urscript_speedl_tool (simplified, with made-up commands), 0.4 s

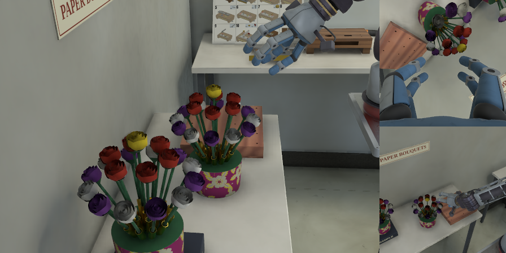R 145 318 907, -73 68 6, -54 -53 -65, 66, tips 18 -41 146, 18 40 146, -18 40 146, -18 -40 146. Camera 575, -2 47 88, 100 5 0

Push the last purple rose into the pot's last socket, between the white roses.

speedl(in_tool([-0.040, -0.016, -0.152, 0.02, 0.00, 0.01]), a=5)
rq_move(123)
set_thumb([0.000, 0.000, 0.000])
set_index([0.000, 0.000, 0.000])
set_middle([0.000, 0.000, 0.000])
set_ring([0.000, 0.000, 0.000])
